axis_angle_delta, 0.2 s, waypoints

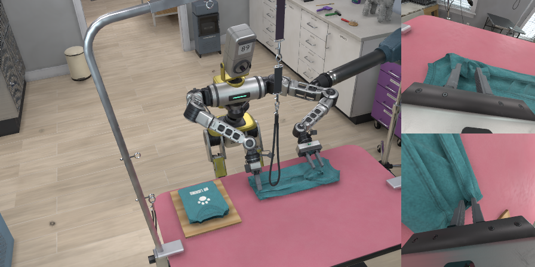R 604 -70 932, 55 3 -84, 83 -17 54, 16. L 575 228 957, 93 2 -37, 3 -100 0, 33. Base. Camera 1882 -550 2189, -81 15 -57, 23 97 -8

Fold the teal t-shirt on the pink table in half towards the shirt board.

right position: -1.7 -0.2 0.0; rotation: -0.31 0.94 0.10 2.8; gripper: 1.8
left position: -1.0 0.0 0.5; rotation: -0.02 1.00 0.07 4.2
